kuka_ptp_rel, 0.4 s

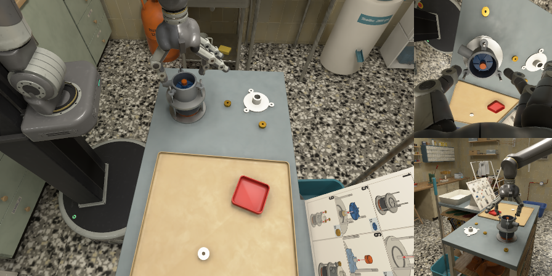R joints 7 1 2 115 -21 76 -32, 473 -33 1036, 0 0 -100, 99 11 0, 94, tips 0 -60 176, 30 125 157, 0 58 178, -30 125 157. Torso joints 676. Camera 476 -603 1563, 6 53 -85, 99 -14 -2

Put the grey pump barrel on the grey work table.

PTP_REL {A1 -0.07, A2 1.75, A3 -0.03, A4 2.82, A5 1.83, A6 -5.63, A7 2.00}
GRIP(94.6)
